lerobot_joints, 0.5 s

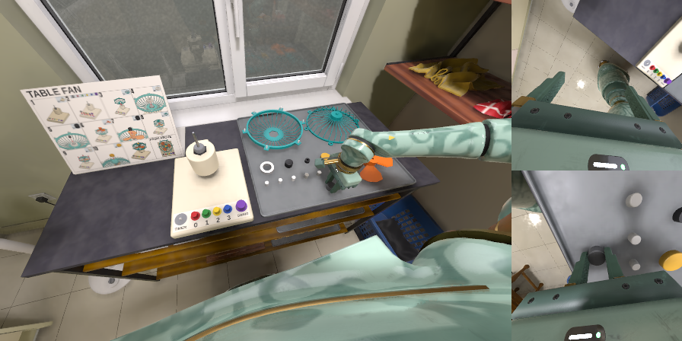R joints 83 77 -110 118 -131 72 -58, 353 -380 23, 1 0 -100, 100 -10 1, 29. L joints 31 126 -8 121 162 -106 71, 305 417 386, 0 -1 -100, 28 -96 0, 110. Torso joints 312. Base. Head -18 55. Camera 144 -23 558, 55 -18 -82, -32 -95 0
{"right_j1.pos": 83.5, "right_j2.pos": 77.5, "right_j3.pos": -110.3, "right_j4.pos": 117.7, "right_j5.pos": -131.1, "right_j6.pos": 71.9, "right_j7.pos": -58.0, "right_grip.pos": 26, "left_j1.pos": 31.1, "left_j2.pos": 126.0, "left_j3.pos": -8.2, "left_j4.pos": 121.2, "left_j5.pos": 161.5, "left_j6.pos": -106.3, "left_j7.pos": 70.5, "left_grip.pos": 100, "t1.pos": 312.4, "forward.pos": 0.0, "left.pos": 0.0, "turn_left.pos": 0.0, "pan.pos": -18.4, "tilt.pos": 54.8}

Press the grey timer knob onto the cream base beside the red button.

{"right_j1.pos": 85.6, "right_j2.pos": 76.7, "right_j3.pos": -108.8, "right_j4.pos": 121.7, "right_j5.pos": -132.1, "right_j6.pos": 77.1, "right_j7.pos": -56.2, "right_grip.pos": 0, "left_j1.pos": 31.0, "left_j2.pos": 125.9, "left_j3.pos": -8.3, "left_j4.pos": 121.2, "left_j5.pos": 161.5, "left_j6.pos": -106.3, "left_j7.pos": 70.5, "left_grip.pos": 100, "t1.pos": 312.4, "forward.pos": 0.1, "left.pos": -0.1, "turn_left.pos": 0.0, "pan.pos": -18.3, "tilt.pos": 54.8}
